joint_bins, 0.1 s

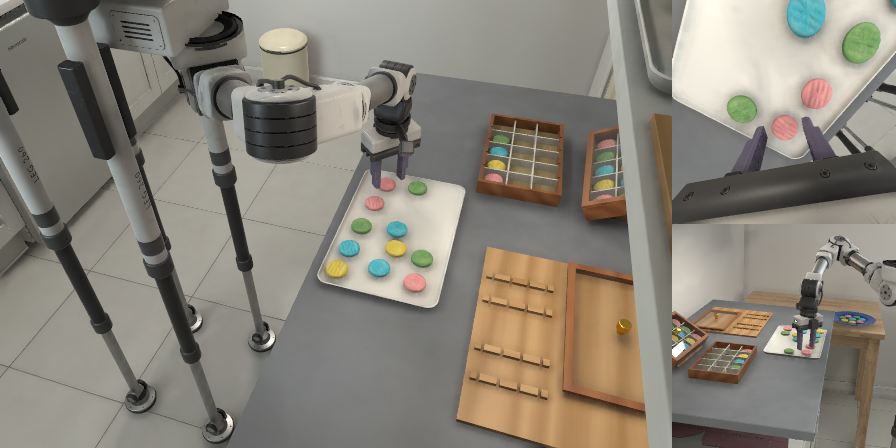R joints 51 109 -97 137 -82 71 128, 555 93 36, 0 0 -100, -70 -71 0, 49. Torso joints 636. Base. Camera 738 -783 758, -24 68 -69, 95 31 -2

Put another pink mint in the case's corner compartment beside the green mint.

127 127 125 128 125 127 129 114 128 128 128 128
